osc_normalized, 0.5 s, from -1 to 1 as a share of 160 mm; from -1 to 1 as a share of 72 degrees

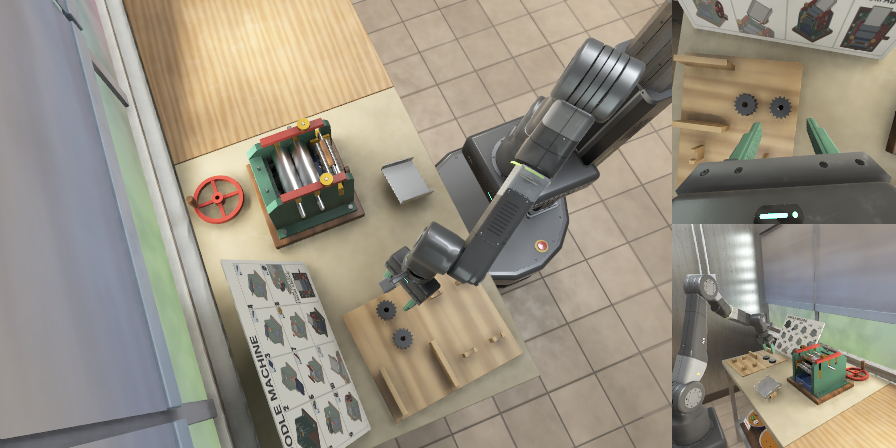R 565 234 107, 30 11 -95, 28 -96 -2, 64. Base. Camera 729 362 1144, -9 -30 -95, -93 37 -3

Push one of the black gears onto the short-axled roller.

[0.049, 0.050, -0.257, -0.012, -0.024, 0.107, -0.16, 0.000, 0.000, 0.000]
